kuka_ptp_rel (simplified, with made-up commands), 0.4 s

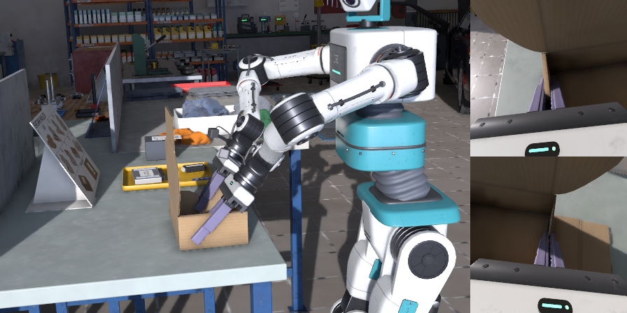R joints 83 28 -115 110 34 -64 96, 512 -81 831, 58 8 -81, 14 -99 0, 2. L joints 78 35 -116 115 20 -76 111, 516 161 830, 69 10 -72, 14 -99 0, 9. Torso joints 385. Base. Camera 472 1609 1355, -4 -97 -22, -100 5 -4

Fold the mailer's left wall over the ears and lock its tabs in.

R: PTP_REL {A1 -0.04, A2 -0.10, A3 0.00, A4 -0.08, A5 -0.02, A6 -0.12, A7 0.04}
R: GRIP(5.2)
L: PTP_REL {A1 -4.84, A2 -1.85, A3 -2.90, A4 -1.02, A5 -13.04, A6 -5.08, A7 5.85}
L: GRIP(8.6)
